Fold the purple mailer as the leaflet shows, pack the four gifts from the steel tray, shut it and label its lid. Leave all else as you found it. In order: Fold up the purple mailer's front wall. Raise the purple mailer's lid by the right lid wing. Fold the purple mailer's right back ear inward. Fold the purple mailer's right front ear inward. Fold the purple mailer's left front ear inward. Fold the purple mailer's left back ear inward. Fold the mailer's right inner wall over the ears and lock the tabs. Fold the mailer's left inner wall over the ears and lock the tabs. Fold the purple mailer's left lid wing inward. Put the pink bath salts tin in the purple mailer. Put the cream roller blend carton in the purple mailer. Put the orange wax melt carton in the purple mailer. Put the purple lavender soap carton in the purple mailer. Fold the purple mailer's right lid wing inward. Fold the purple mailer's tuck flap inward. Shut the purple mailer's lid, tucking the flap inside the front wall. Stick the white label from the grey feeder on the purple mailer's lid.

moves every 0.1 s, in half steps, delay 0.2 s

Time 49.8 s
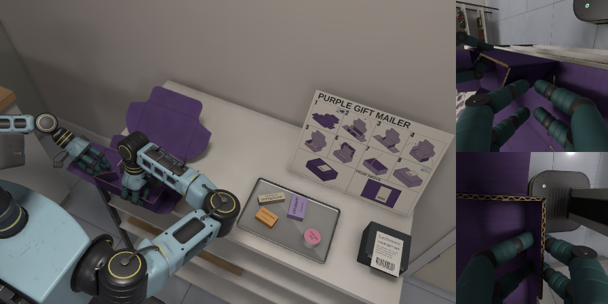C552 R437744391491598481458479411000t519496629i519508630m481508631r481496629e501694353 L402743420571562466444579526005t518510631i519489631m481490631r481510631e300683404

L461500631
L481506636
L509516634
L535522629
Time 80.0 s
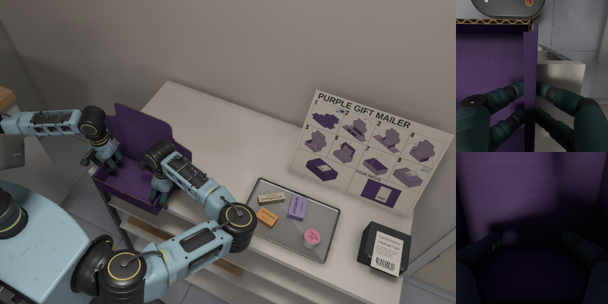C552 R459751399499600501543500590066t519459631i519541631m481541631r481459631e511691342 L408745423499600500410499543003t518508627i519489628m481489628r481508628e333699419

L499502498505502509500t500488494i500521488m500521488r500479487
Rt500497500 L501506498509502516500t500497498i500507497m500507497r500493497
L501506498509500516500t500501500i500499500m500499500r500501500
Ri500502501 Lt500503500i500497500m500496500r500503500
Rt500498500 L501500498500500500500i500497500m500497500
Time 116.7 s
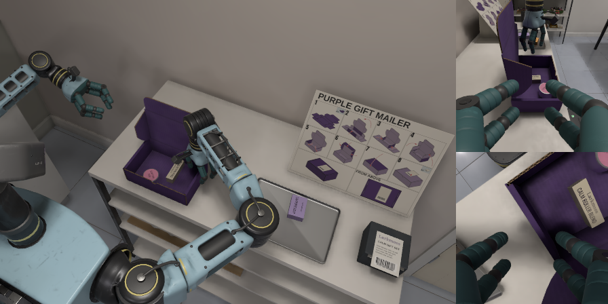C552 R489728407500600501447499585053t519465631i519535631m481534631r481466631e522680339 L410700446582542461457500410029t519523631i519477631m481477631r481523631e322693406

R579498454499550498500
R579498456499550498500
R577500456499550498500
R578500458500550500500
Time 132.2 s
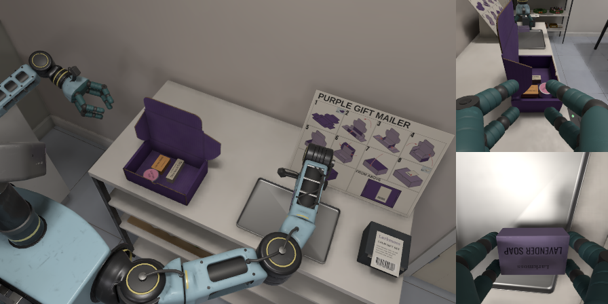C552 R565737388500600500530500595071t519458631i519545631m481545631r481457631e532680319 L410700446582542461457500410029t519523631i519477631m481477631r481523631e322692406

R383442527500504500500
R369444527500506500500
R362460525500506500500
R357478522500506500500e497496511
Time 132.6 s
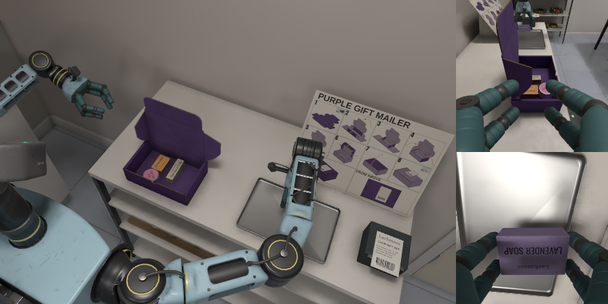C552 R555731391500600500531500595071t519458631i519545631m481545631r481457631e532679317 L410699446582542461457500410029t519523631i519477631m481477631r481523631e322692406

R354490519500506500500e494496524
R352496519501506502500
R352498519501506502500
R352498521501506502500
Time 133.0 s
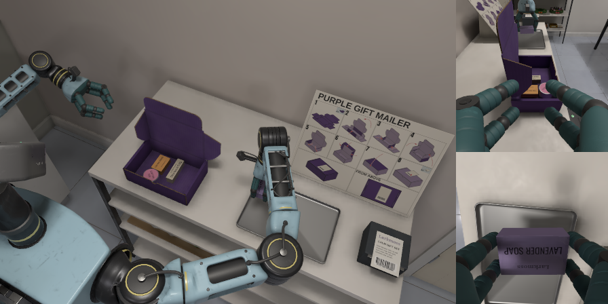C552 R532727395501600500534499594071t519458631i519545631m481545631r481457631e532678318 L410700446582542461457500410029t519523631i519477631m481477631r481523631e322693406

R353498525
R355498531501506502500
R358498540e456504584
R360498548501506502500e446502591
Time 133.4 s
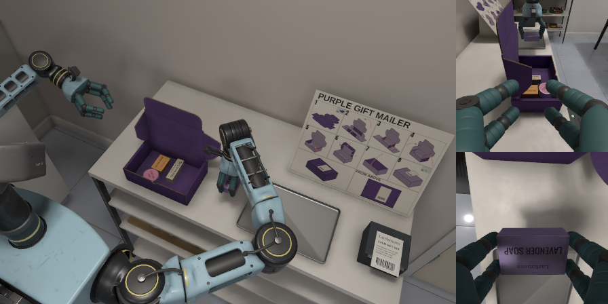C552 R508727399501600500537499593071t519458631i519545631m481545631r481457631e529679326 L410699446582542461457500410029t519523631i519477631m481477631r481523631e322693406

R363498553501506502500e435500596
R369506554e431500589
R400534543501504502500
R435566528
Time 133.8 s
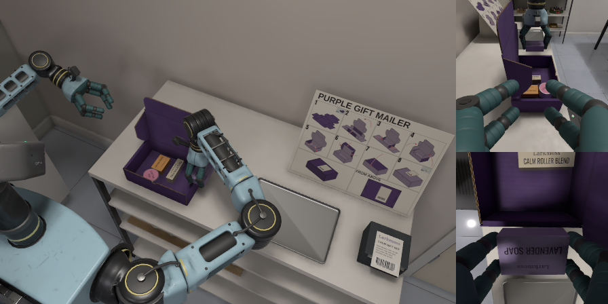C552 R485726407501600500540500592071t519458631i519545631m481545631r481457631e521680340 L410699446582542461457500410029t519523631i519477631m481477631r481523631e322692406

R470596512
R490606503
R499590498
R501564496t500506500i500490500m500490500r500510500
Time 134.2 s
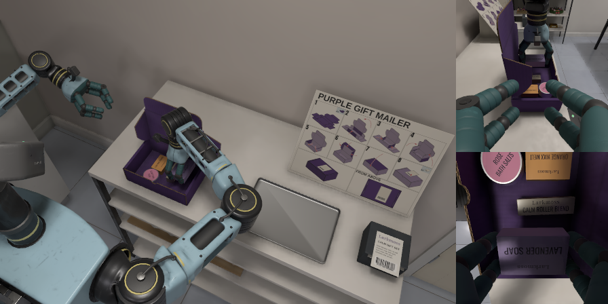C552 R471735413500600499542500591071t519458631i519545631m481545631r481457631e513683349 L410700446582542461457500410029t519523631i519477631m481477631r481523631e322693406

R501534496t500502500i500497500m500497500r500503500
Rt500499500i500501500m500501500r500499500
R501504498t500497500i500503500m500503500r500497500
Rt500497500i500503500m500503500r500497500
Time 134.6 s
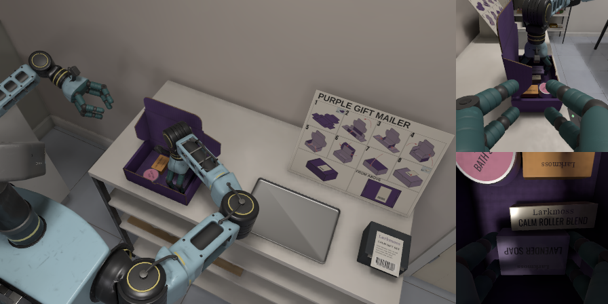C552 R471748413500600500542500591072t519457631i519545631m481545631r481457631e512689349 L410700446582542461457500410029t519523631i519477631m481477631r481523631e321693406

hold
R501492498t500498500i500499500m500499500r500498500
R501454498i500499500m500499500
R501412498e504458507
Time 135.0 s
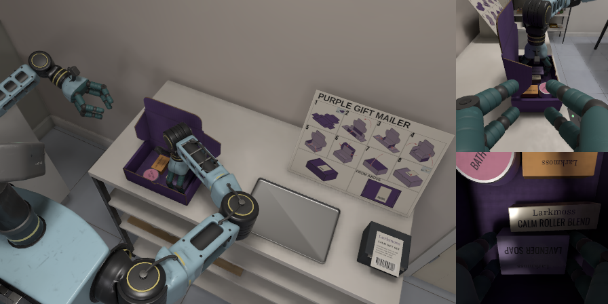C552 R471749413500600500542500591078t519454631i519548631m481548631r481454631e512689348 L410700446582542461457500410029t519523631i519477631m481477631r481523631e322693406

R499382498
R503376495502500501500t500506500i500494500m500494500r500506500
R519396487511496511500t500512500i500488500m500488500r500512500
R539422477520490521500t500512500i500488500m500488500
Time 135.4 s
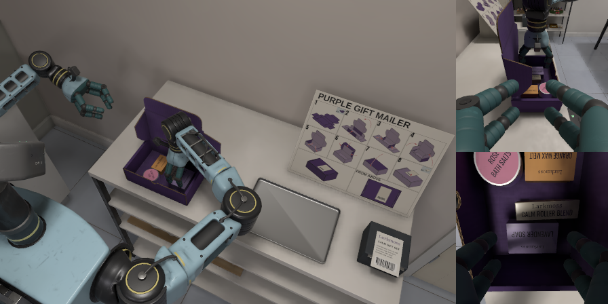C552 R471735413500600500542500591078t519453631i519547631m481547631r481453631e513684349 L410700446582542461457500410029t519523631i519477631m481477631r481523631e322692406

R554442469527486530500t500512500i500488500m500488500r500511500
R559450465530486535500t500511500i500488500m500488500r500512500 L505496497503500503500
R559452465533486537500t500502500i500496500m500496500r500504500 L520484497510498514500
R560454467533486537500t500506499i500490498m500491498r500510498 L534472497517498526500
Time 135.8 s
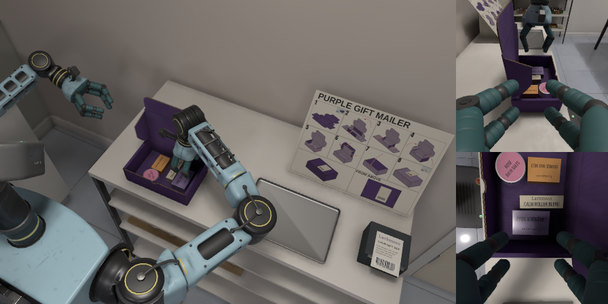C552 R477722410488599512537494593050t519468631i519534631m481534631r481466631e521680341 L410700446582542461457500410029t519523631i519477631m481477631r481523631e322692406

R560454467532486535500t500501500i500498500m500498500r500502500 L548460495522496537500
R560454467532486535500t500505499i500494499m500494499r500507499 L555458496526496543500
R559454472534486534500t500499500i500501500m500501500r500499500 L557456495528496542500
R558454476535484536500t500503499i500495499m500495499r500505499 L557456497528496542500
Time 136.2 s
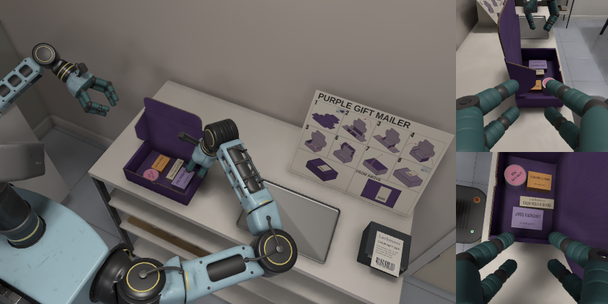C552 R486714405466590528532483593037t519473631i519527631m481527631r481474631e530683323 L415696446575557466458502409029t519523631i519477631m481477631r481523631e325690409

R553454490535484536500t500500501i500501501m500501501r500499501 L557456497528494542500
R549456504533486537500 L557456497528494542500
R540458525533486537500i500502501m500502501e500510492 L561458494528494542500
R533458545532486535500r500499500 L562458494528496542500
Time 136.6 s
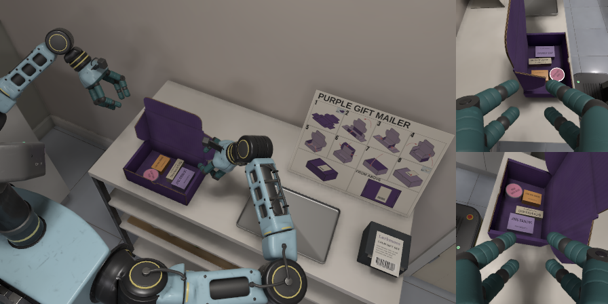C552 R495706403446574540528471591034t519475631i519525631m481525631r481476631e533684308 L425689446559578478459506409029t519523631i519477631m481477631r481523631e336683416

R525458570534486534500 L572458489528496542500
R518460590534486534500 L583460484528496542500
R513462604535486536500 L602466473524496537500
R511462611535486536500 L621474463520496530500e641432477
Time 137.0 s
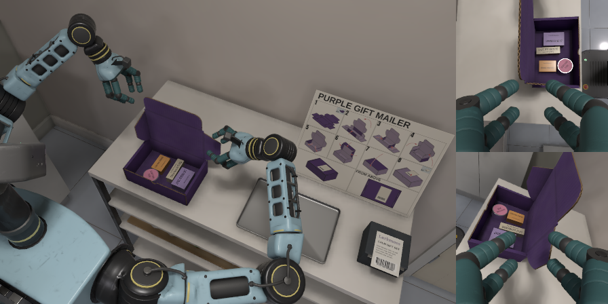C552 R500698411430553547528460587036t519474631i519526631m481526631r481474631e533686309 L435683445538592493459510409029t519523631i519477631m481477631r481523631e353672420

R510462613535486536500 L632484452513498519500
R506464608532488533500 L632494446
R498474577523492523500 L631500442505500503500
L624504444
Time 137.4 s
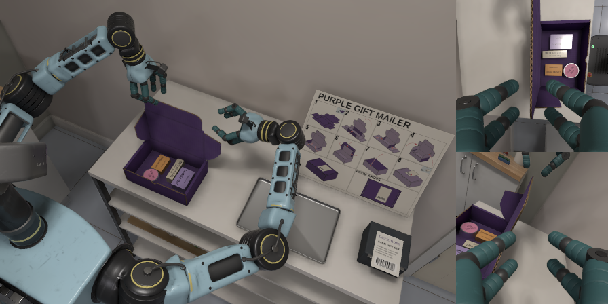C552 R503691429417527548530450581036t519474631i519526631m481526631r481474631e526691328 L455679440522598504459513410029t519523631i519477631m481477631r481523631e375661418

L588504458
L549502472
hold
R494498502500500500500
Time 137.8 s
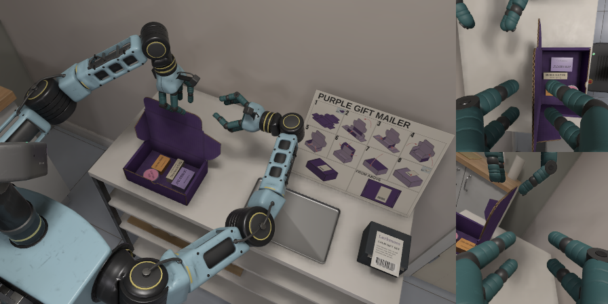C552 R503689437414517547532446578036t519474631i519526631m481526631r481474631e519689341 L474679432520598505458513410029t519523631i519477631m481477631r481523631e395657409

hold
hold
hold
R489500497 L498524499t500497499i500503499m500504499r500496499
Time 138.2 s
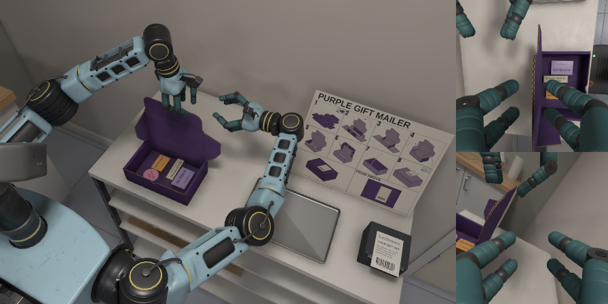C552 R503689437414517547532446578036t519474631i519526631m481526631r481474631e519689341 L475679432521598505458514410029t519523631i519477631m481477631r481523631e396657407

R482500501 L494550502t500493498i500508498m500509498r500491498
R476500502 L493570504t500497499i500503499m500504499r500497499
R474498505 L491578505498500499500t500494499i500508498m500509498r500491498e477544523
R474498503 L494586502t500498501i500501501m500503501r500498501e479544520
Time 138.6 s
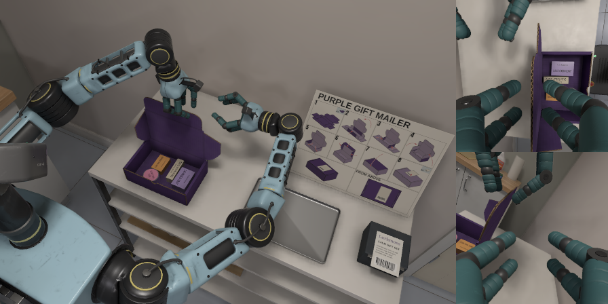C552 R502689437414517547532446578036t519474631i519526631m481526631r481474631e519689341 L475684431521598505458514410021t519519630i519481630m481482630r481518630e395659409

R474498503 L493590498t500498501i500501502r500498501
R474498503 L495568497t500497501i500501502m500502501r500498501
R474500503 L495540497t500496501i500503501m500503501r500497501
R474498503 Lt500495500i500504500m500504500r500496500
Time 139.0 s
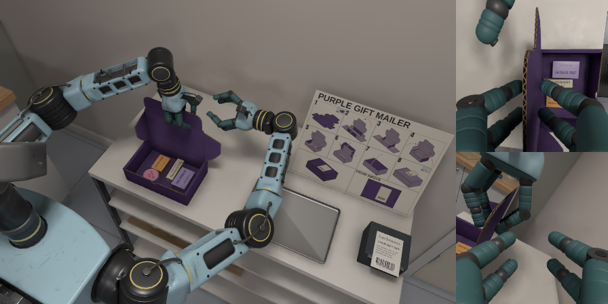C552 R498689438414517547532446578036t519474631i519526631m481526631r481474631e519690341 L475699432521598504458513410016t519516631i519484631m481485631r481515630e391666412

R474498503 L498506499t500495500i500505500m500504500r500496500
R474498503 Lt500494500i500505500m500505500r500495500
R473498501 L498502499t500495500i500505500m500504500
R469498475e517512471 Lt500495500i500505500m500505500r500496500
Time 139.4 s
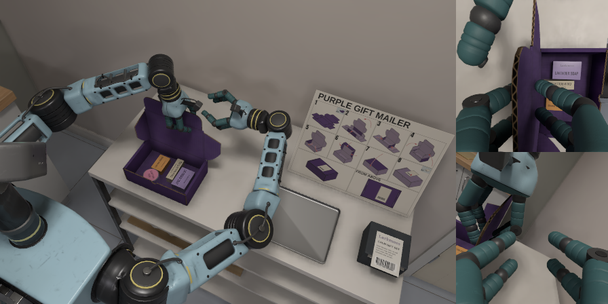C552 R494689439414517547532446578036t519474631i519526631m481526631r481474631e518691341 L475702432522598504458513410005t519510631i519488631m481490631r481511631e390669413

R465498447 Lt500500499i500501500m500499500r500495500
R464504427498500501500 Lt500492496i500512495m500512495r500489495
R464512427 Lt500481489i500526484m500526484r500474484
R467520438t500496500 Lt500472482i500535473m500536473r500463471
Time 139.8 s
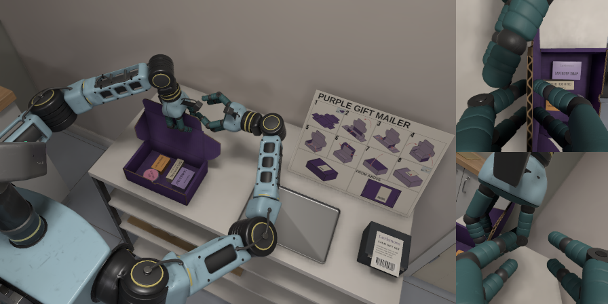C552 R490689435414517548532446578034t519476631i519526631m481526631r481474631e521694336 L474702432522598504458513410001t519508632i519491631m481492631r481509632e390669413

R480524458498500501500t500494501 Lt500471481i500533475m500536472
R523520486489504507500t500490502 Li500531476r500466473
R573518511478510512500t500486503r500494501 Li500529478m500537471r500467474
R610516531472514518500t500483503r500492502
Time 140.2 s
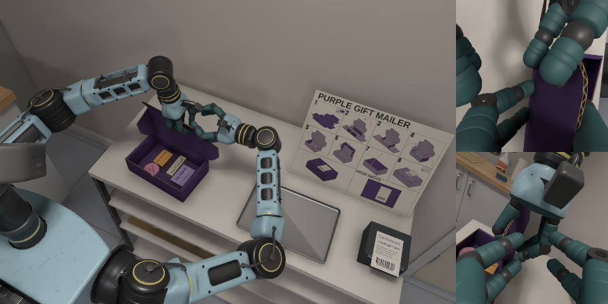C552 R486691426414517548533447578025t519485629i519526631m481526631r481480630e525697326 L474703431522597504457514411000t518509631i519497629m481493631r481505630e390670414

R620516538468518519500t500487501r500496501
R591542529464518522500t500498500r500499500 Lt500472482i500531476
R552576517461518523500t500505500e485504523
R517608508459518525500e488524507
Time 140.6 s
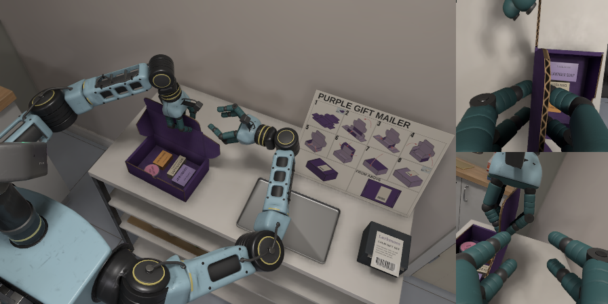C552 R503694431416517552544464582043t519468632i519526631m481526631r481473632e524696329 L475703432522598504458513410000t519507631i519495630m481493631r481505630e390670413

R497618497461516525500
R482592470466512521500t500502499
R467552440475508515500
R456518427484500509500
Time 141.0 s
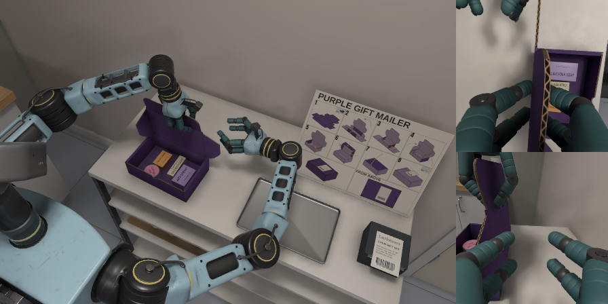C552 R507711432419517556555490583037t519473632i519526631m481526631r481474631e522698331 L475702432522598504458513410000t519507631i519495630m481493631r481505630e390669413

R446502432493494504500
R435498451496486501500
R425498475500480500500t500498501
R421498498500476500500t500497501e490502532
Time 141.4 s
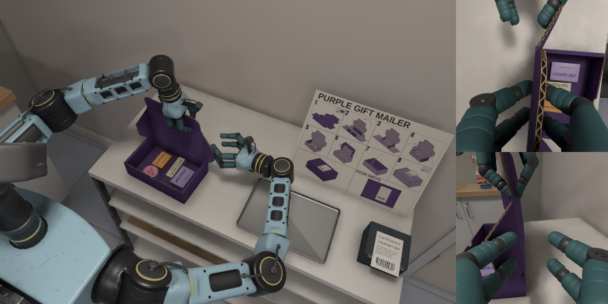C552 R500715421418517555556500583034t519476630i519526631m481526631r481474631e525703318 L475702432521598504458513410000t518507631i519495630m481493631r481505630e390669413

R420498517500476500500
R429498527500482500500t500493502
R438498531t500502501i500495500m500495500r500505500
R454498529502494499500t500505500
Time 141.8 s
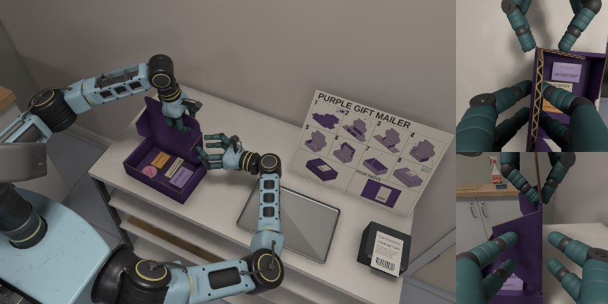C552 R488715421412517544545501589035t519475631i519526631m481526631r481474631e525704320 L474702432521598504458513410000t518507631i519495630m481493631r481505630e390670413

R467498525502496499500t500501500i500495500m500495500r500505500
R479498520500496500500i500495500m500499500r500505500
R486498516500496500500t500498500i500495500r500505500
R489498513499494498500i500495500m500501500r500505500
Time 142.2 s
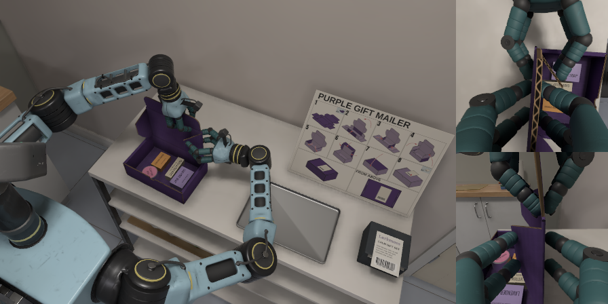C552 R481715426410517540541500591029t519476632i519521631m481522631r481479631e521704327 L474702432521598504458513410000t518507631i519495630m481493631r481505630e390670413

R490498511499494498500i500495500r500499500
R492498510500494500500i500495500
R496498507500494500500i500495500
R498498507i500495500
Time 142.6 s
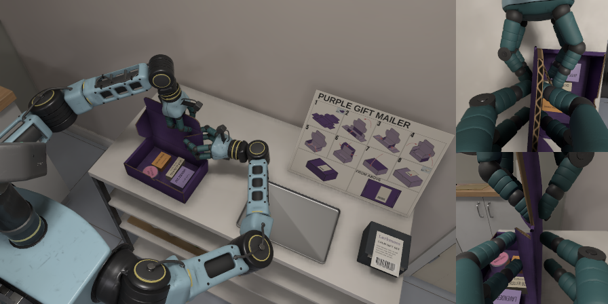C552 R480715428409517537538501593025t519475631i519516631m481522631r481480631e519704331 L474702432521598504458513410000t518507630i519495630m481493631r481505630e390670413

R497498505500496500500t500512497i500486494m500484495r500517495 Lt500478487i500525484m500530479r500473481
Rt500522492i500474485m500469486r500532485 Lt500492497i500509496m500511495r500490495
Rt500528486i500465474m500461476r500540474 Lt500501500i500499500m500499500r500501500
Rt500518490i500468476m500473482r500530479 Lt500503500i500497500m500497500r500503500
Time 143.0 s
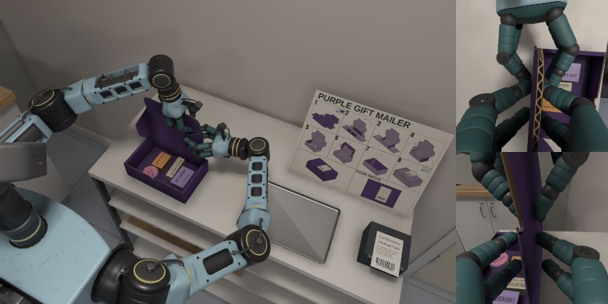C552 R479715430408517534535501594013t519481630i519509630m481515629r481485630e518703334 L475702432522598504458513410000t518507631i519494630m481493631r481506630e390670413

R499498496t500516492 Lt500505500i500495500m500495500r500504500
Lt500513500i500486500m500487500r500514500
Rt500515492 Lt500512500i500488501r500514500
Lt500507500m500492500r500509500
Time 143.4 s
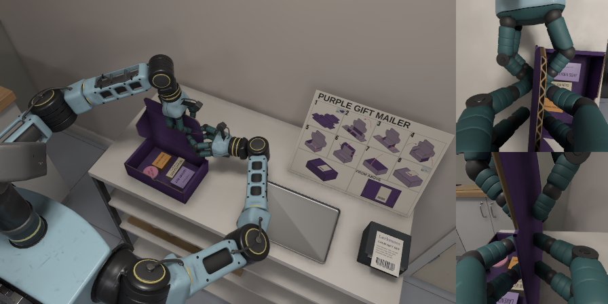C552 R479715430408517534535501594003t519487627i519507628m481508627r481490628e517703335 L474702432522598504458513410006t518512631i519490630m481489631r481510631e390669413

Lt500501500
hold
Li500499500
hold
L497494497
L497480495
L496460493
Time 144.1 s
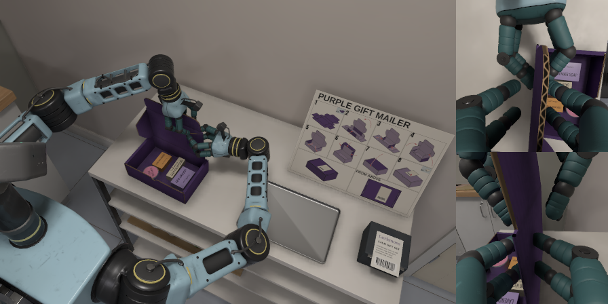C552 R479715430408517534535501594003t519487627i519507628m481508627r481490628e517703335 L474702432522598504458513410025t519521631i519479631m481479631r481521631e390670413

L493434489
L492414486
L489400482
L491402482
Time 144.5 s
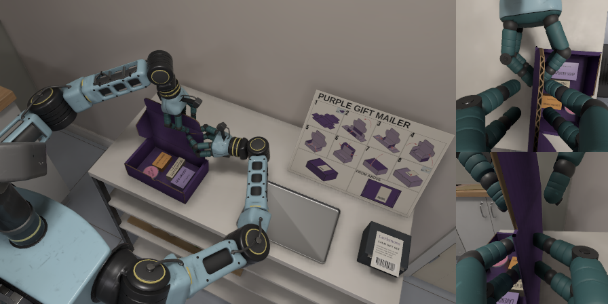C552 R479715430408517534535501594003t519487627i519507628m481508627r481490628e517703335 L474697431522598504458513410025t519521631i519479631m481479631r481521631e391667413

L492428486
hold
L497486495
hold
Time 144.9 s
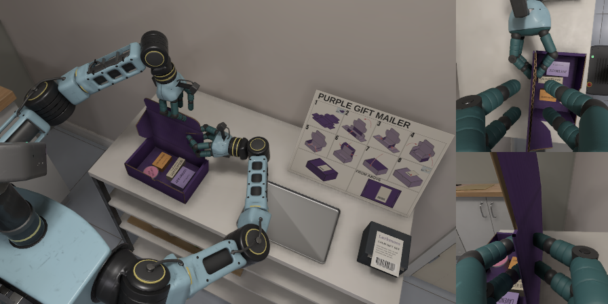C552 R479715430408517534535501594003t519487627i519507628m481508627r481490628e517703335 L473682429522598504458513410025t519521631i519479631m481479631r481521631e393659410

hold
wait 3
L494500500
hold
hold
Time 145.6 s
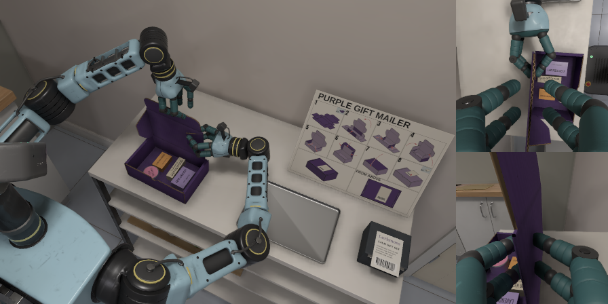C552 R480715430408517534535501594003t519487627i519507628m481508627r481490628e517703335 L473680429522598504458513410025t519521631i519479631m481479631r481521631e393658410

hold
L498498499
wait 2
L515494531512508493500
L531494560522514488500
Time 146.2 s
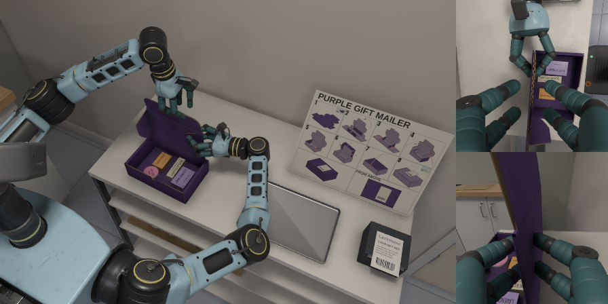C552 R480715430408517534535501594003t519487627i519507628m481508627r481490628e517703335 L473680429522598504458513410025t519521631i519479631m481479631r481521631e393659410

L533518560521512501500
L520542534512504515500
L497546490506498523500
L478534456502496522500e501506502
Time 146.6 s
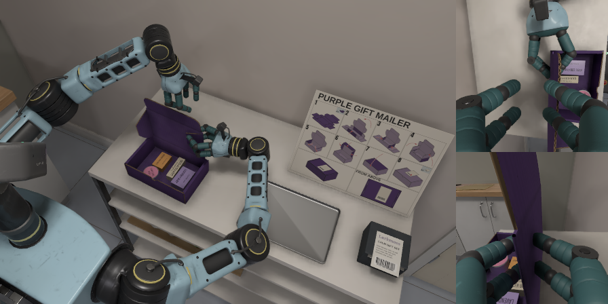C552 R479715430408517534535501594003t519487627i519507628m481508627r481490628e517703335 L477681437524596511454521414025t519521631i519479631m481479631r481521631e396658408

L464526437499498519500
Ri500471478r500530479 L462530436496498516500
Ri500473479 L471524452495498512500r500502501
R500496500500500500500t500519492i500474481r500529480 Lt500503500r500503501
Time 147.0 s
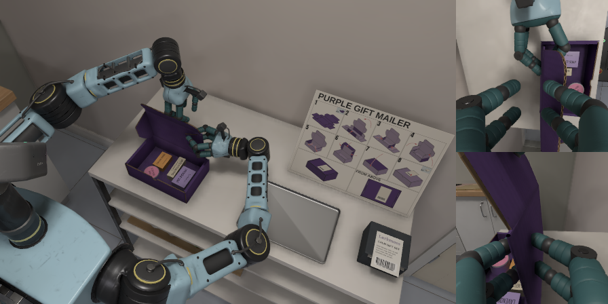C552 R479715429408517534535501594003t518485628i519504628m481508627r481490628e517703335 L474687431512599513453517414024t519519631i519479631m481479631r481519630e398658407

R500496500 L493504488t500504501
Lt500505501r500505502
Rt501520491i500476483 Lt500506502r500506502
Lr500507502
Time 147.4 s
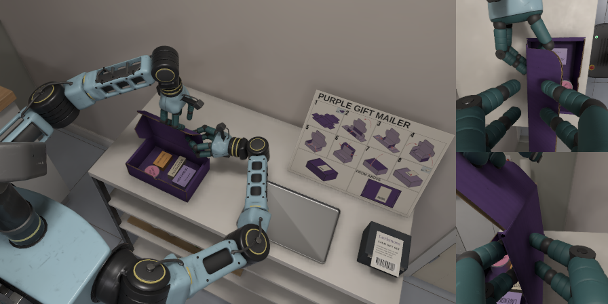C552 R479715429407518534534500594003t518484628i519503627m481508627r481490628e517703335 L472690426508599511453514413022t519518630i519479631m481479631r481518630e396660409

L497502497t500507502
L495514497504498499500r500507501
L492526500506496500500
L488540507502496501500t500506501r500506501
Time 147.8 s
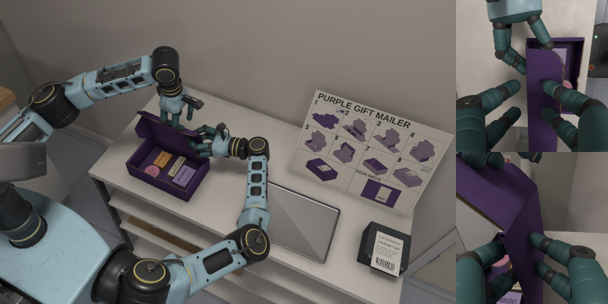C552 R479715429407518534534500594003t518484628i519503627m481508627r481490628e517703335 L472690426508599511453513413024t519520631i519479631m481479631r481520631e396660409

L484548519497498503500
L480556526t500504500
L479556529495500503500t500502500
R497496495504500499500 L480544518488500507500t500500499i500501500m500502500r500499500
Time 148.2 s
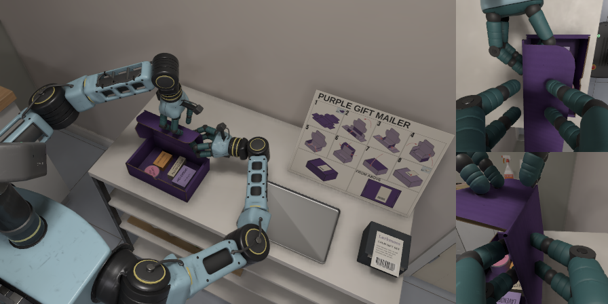C552 R479715430408517534534500594003t518485628i519504628m481508627r481490628e517703335 L470696428506599512454513412028t519524632i519479631m481479631r481524632e394663410

R494498493505500497500 L483526505478500512500t500493498i500507498m500507498r500492498
R496498493505500497500i500474481r500530479 L489512499480500510500t500489497i500513495m500514495r500484495
Lt500485495i500519492m500519492r500478492
Lt500490497i500516494m500516494r500483494
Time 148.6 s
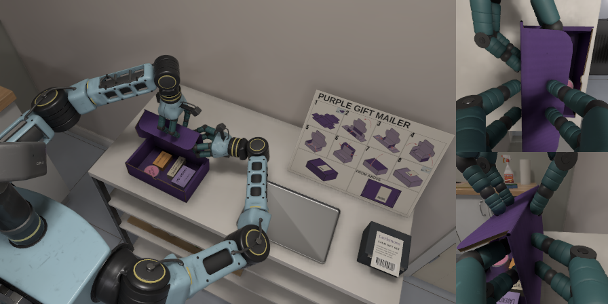C552 R479715429408518534535498594003t519485628i519505628m481508627r481490628e518703334 L468702430501600503454504411025t519522630i519481631m481481631r481523631e394667411

Lt500497500i500509497m500509497r500493498
Lt500503501i500503499m500504499r500499500
Lt500503501m500503499r500500501
R499496498503502497500t500510496i500486492m500486493r500516491 L496502499t500504502i500501500m500501500r500503501
